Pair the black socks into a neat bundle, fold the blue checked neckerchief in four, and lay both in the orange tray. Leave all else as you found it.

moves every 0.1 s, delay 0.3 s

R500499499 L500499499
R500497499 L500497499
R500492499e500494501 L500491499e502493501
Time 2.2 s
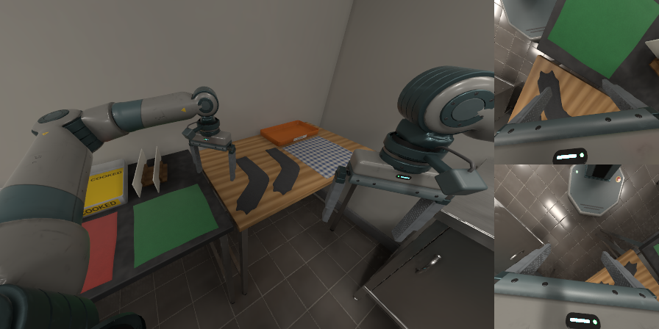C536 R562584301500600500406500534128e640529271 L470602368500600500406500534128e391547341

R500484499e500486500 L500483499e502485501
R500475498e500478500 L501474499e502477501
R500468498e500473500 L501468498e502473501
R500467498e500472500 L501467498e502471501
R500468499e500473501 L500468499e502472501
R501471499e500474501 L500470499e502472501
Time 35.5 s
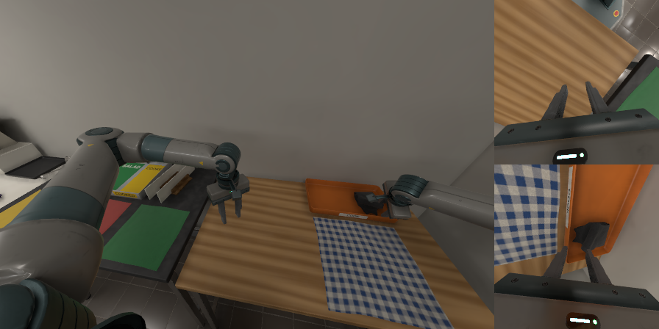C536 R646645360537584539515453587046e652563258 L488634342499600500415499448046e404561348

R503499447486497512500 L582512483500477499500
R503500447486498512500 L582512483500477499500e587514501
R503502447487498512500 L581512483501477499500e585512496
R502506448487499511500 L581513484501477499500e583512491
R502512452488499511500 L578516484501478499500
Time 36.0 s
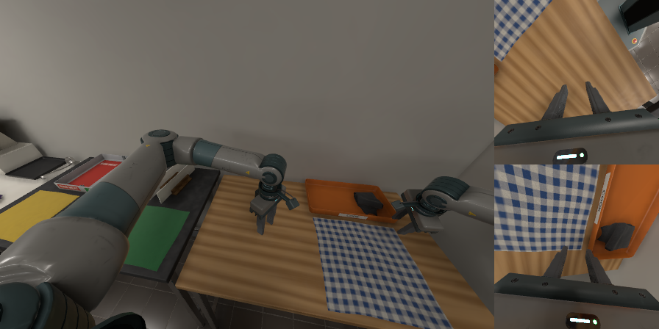C536 R647645340522594525516471594046e658559245 L519639336499600500434499425046e438566356

R502517457489499510500 L575520485501479499500
R501522464490500508500 L568525486501481499500
R501524471492500506500 L562528488500483499500
R500522478494500504500e500508499 L553529490500485499500
R500519483496500503500e500505500 L545527492501487498500
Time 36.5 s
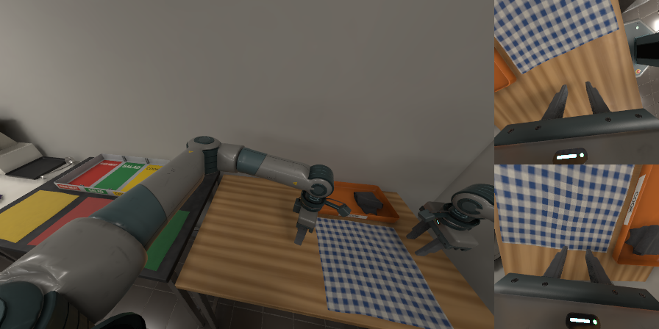C536 R649648321507599509517490598046e661559234 L550645330499600500459499409046e469571353

R500514488497500502500 L534523493501490499500
R499510491498500502500 L524517495501493499500
R499505495 L514510497
L507504499500498499500
hold
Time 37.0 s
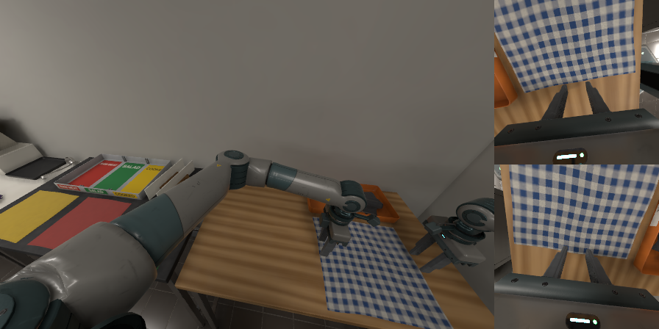C536 R649657313501600501518499598046e661562232 L571655326499600500478499402046e489578345

hold
hold
hold
hold
R498498499 L498499500
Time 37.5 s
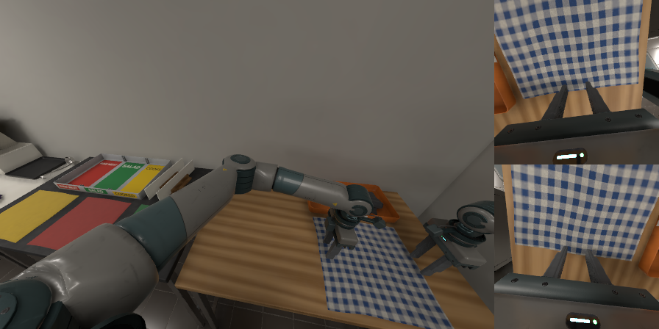C536 R649658312500600500518500598046e661562232 L575658325500600500482500402046e492580343

R497498500 L497499500
hold
L497499500
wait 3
R497506499 L498506499
R495512498 L498513498
R494518498500501499500 L498519498501500499500
R495519498 L498520498
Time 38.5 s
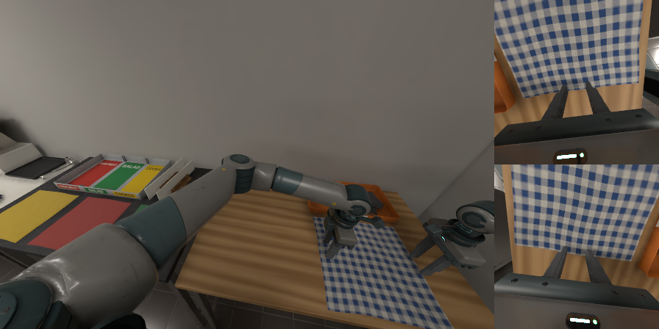C536 R649658312500600500518500598046e661562232 L574658326500600500482500402046e492580343

R496516499 L499516499
R497511499 L499511499
L499506500500500500500
hold
R499501499
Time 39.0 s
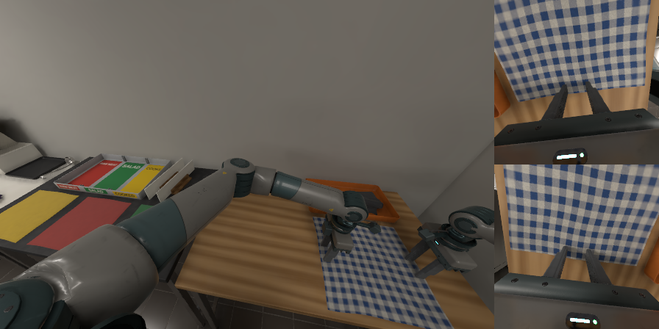C536 R647664311500600500519500598046e661565233 L574664325500600500482500402046e491584342

hold
hold
R499501499500500500495 L499502499500500500495
hold
R499501499500500500495
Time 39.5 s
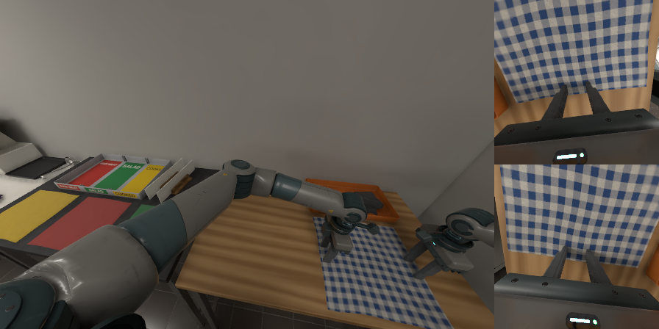C536 R648665312500600500519500598046e661565234 L574665326500600500482500402046e492584342

L499502499500500500495
R499501499500500500495
L499502500500500500495
R499501499500500500495
L498502499500500500495
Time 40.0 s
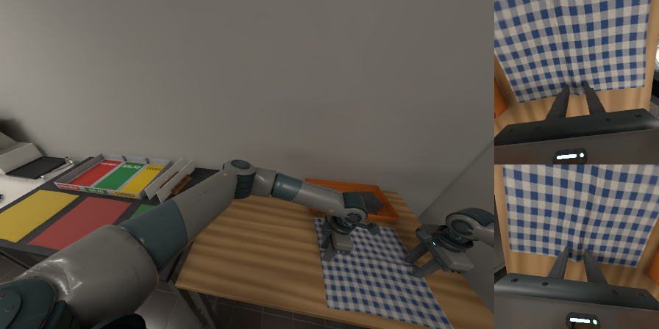C536 R648665312501600500519500598031e661565234 L574665326500600500482500402036e492584342

R499501500500500500495
L498502499500500500495
R499501499500500500495
L499502500500500500495
R499501499500500500495
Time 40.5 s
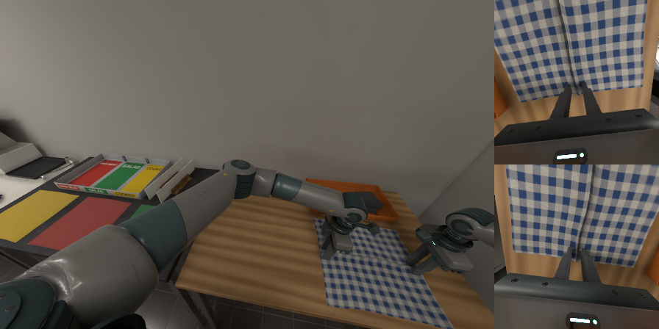C536 R648665312501600500519500598022e661565234 L574665326500600500482500402022e492584342

L499502499500500500495
R499501499500500500497
L498502499500500500496
R499501499500500500497
L498502499500500499497
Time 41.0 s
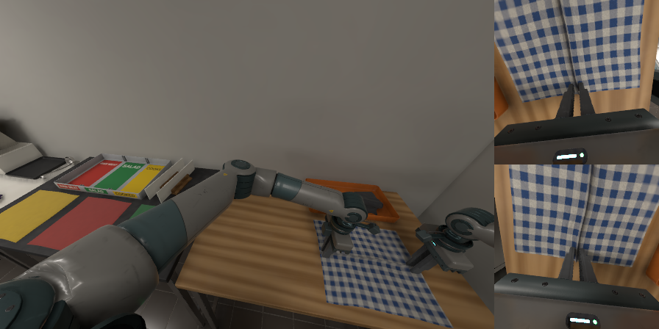C536 R648665312501600500519500598009e661565234 L574665326500600500482500402012e492584342

R499501499500500500497
L499502500500500500497
hold
R499501499500500501505
L499502500500500500505
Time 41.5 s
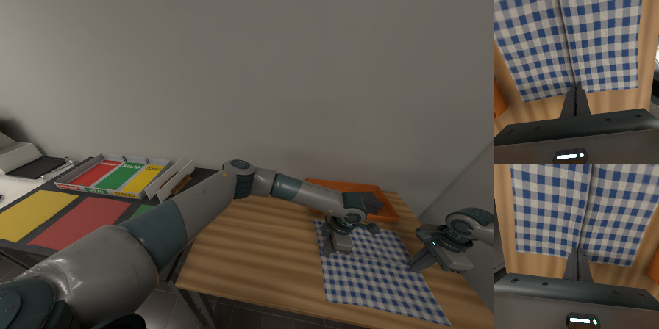C536 R648665312501600500519500598002e661565234 L574665325500600500482500402002e492584342

hold
R499501499500500500500
hold
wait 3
R499497499500500500490 L498498500501500500490
R498492500 L497493500
